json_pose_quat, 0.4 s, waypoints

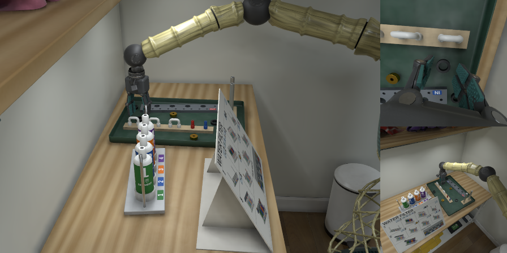R 987 -395 847, 0 -1 -100, 94 -34 0, 54. Base. Camera 815 1047 1557, -2 -88 -48, -100 2 0
{"arm": {"position": [0.987, -0.395, 0.847], "rotation": [0.002, 0.819, 0.574, -0.002], "gripper": 0.054}, "base": [0.000, 0.000, 0.000]}

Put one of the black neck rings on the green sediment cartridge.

{"arm": {"position": [0.986, -0.394, 0.825]}}
